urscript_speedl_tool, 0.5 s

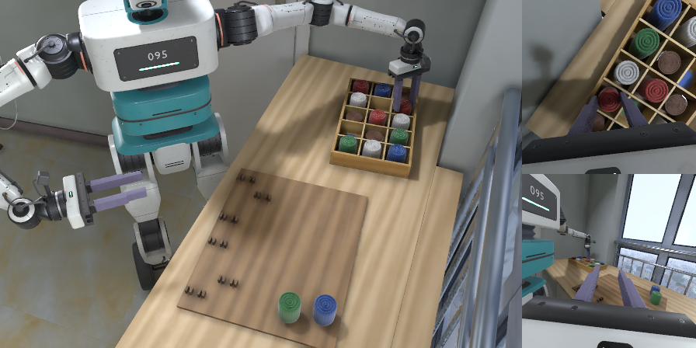R -291 894 800, 94 0 34, 34 0 -94, 44. L 480 1082 1328, 6 99 -13, -91 0 -42, 53. Base. Camera 1935, 0 73 68, 100 0 0

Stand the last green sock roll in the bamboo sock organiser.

speedl(in_tool([0.000, 0.000, 0.000, 0.00, 0.00, 0.00]), a=5) # right
rq_move(167) # right
speedl(in_tool([0.001, 0.000, -0.011, 0.00, 0.00, 0.00]), a=5) # left
rq_move(122) # left
set_base([0.000, 0.000, 0.000])
